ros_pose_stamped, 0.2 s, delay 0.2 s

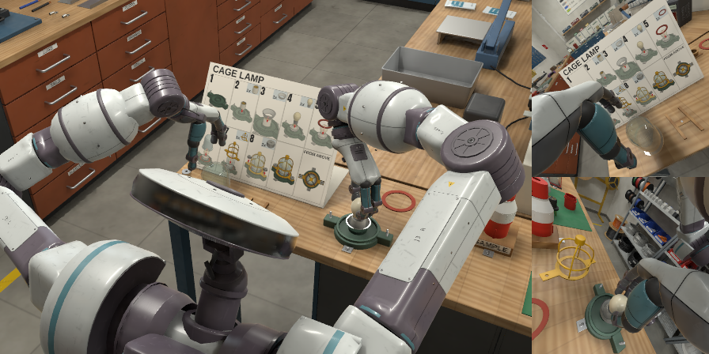R 708 -54 96, 1 0 -100, -74 -68 -1, 35, tips 22 30 153, 34 85 154, 8 85 154. L 678 358 144, 1 0 -100, -100 1 -1, 103, tips 21 4 154, 34 -119 155, 9 -119 154. Base. Camera -391 -361 1021, 71 36 -60, 45 -89 -1
right_pose: {position: {x: 0.7084, y: -0.0542, z: 0.0960}, orientation: {x: -0.916, y: 0.401, z: -0.005, w: 0.003}}
right_gripper: {position: 0.0345}
right_thumb: {thumb_x: 0.0218, thumb_y: 0.0303, thumb_z: 0.1526}
right_index: {index_x: 0.0340, index_y: 0.0854, index_z: 0.1544}
right_middle: {middle_x: 0.0084, middle_y: 0.0851, middle_z: 0.1540}
left_pose: {position: {x: 0.6775, y: 0.3583, z: 0.1445}, orientation: {x: -0.702, y: 0.712, z: -0.004, w: 0.004}}
left_gripper: {position: 0.1025}
left_thumb: {thumb_x: 0.0212, thumb_y: 0.0037, thumb_z: 0.1536}
left_index: {index_x: 0.0341, index_y: -0.1193, index_z: 0.1549}
left_middle: {middle_x: 0.0088, middle_y: -0.1192, middle_z: 0.1545}
base: {forward: 0.0000, left: 0.0000, turn_left: 0.000}

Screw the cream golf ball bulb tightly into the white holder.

right_pose: {position: {x: 0.7084, y: -0.0559, z: 0.0937}, orientation: {x: -0.652, y: 0.758, z: -0.001, w: -0.001}}
right_gripper: {position: 0.0196}
right_thumb: {thumb_x: 0.0233, thumb_y: 0.0455, thumb_z: 0.1493}
right_index: {index_x: 0.0328, index_y: 0.0780, index_z: 0.1523}
right_middle: {middle_x: 0.0089, middle_y: 0.0773, middle_z: 0.1520}
left_pose: {position: {x: 0.6776, y: 0.3578, z: 0.1449}, orientation: {x: -0.702, y: 0.712, z: -0.004, w: 0.004}}
left_thumb: {thumb_x: 0.0213, thumb_y: 0.0036, thumb_z: 0.1536}
left_index: {index_x: 0.0341, index_y: -0.1195, index_z: 0.1549}
left_middle: {middle_x: 0.0088, middle_y: -0.1194, middle_z: 0.1544}
base: {forward: 0.0000, left: 0.0002, turn_left: 0.000}
